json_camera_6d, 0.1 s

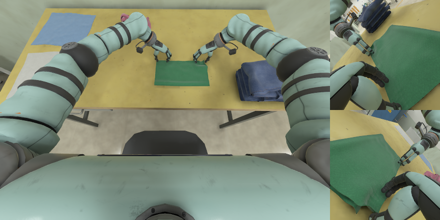R 206 -279 629, 0 32 95, -100 -1 1, 44, tips 12 11 105, 18 68 105, 3 68 105. L -15 -284 628, 1 32 95, -100 -1 1, 44, tips 13 -11 105, 18 -68 106, 4 -68 106. Base. Head 0 63. Camera 1324, 0 -32 -95
{"right": {"position": [0.206, -0.279, 0.629], "rotation": [-0.010, 0.948, -0.318, -1.000, -0.008, 0.006], "gripper": 0.044, "thumb": [0.012, 0.011, 0.105], "index": [0.018, 0.068, 0.105], "middle": [0.003, 0.068, 0.105]}, "left": {"position": [-0.015, -0.284, 0.628], "rotation": [-0.009, 0.946, -0.324, -1.000, -0.006, 0.011], "gripper": 0.044, "thumb": [0.013, -0.011, 0.105], "index": [0.018, -0.068, 0.106], "middle": [0.004, -0.068, 0.106]}, "base": [0.000, 0.000, 0.000], "head": [-0.001, 1.100]}

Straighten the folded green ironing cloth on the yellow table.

{"right": {"position": [0.207, -0.278, 0.633], "rotation": [-0.010, 0.948, -0.318, -1.000, -0.008, 0.007], "gripper": 0.044, "thumb": [0.012, 0.012, 0.104], "index": [0.018, 0.067, 0.105], "middle": [0.004, 0.068, 0.105]}, "left": {"position": [-0.015, -0.283, 0.632], "rotation": [-0.009, 0.946, -0.323, -1.000, -0.006, 0.010], "gripper": 0.044, "thumb": [0.013, -0.011, 0.105], "index": [0.018, -0.068, 0.106], "middle": [0.004, -0.068, 0.106]}, "base": [0.000, 0.000, 0.000], "head": [-0.002, 1.099]}
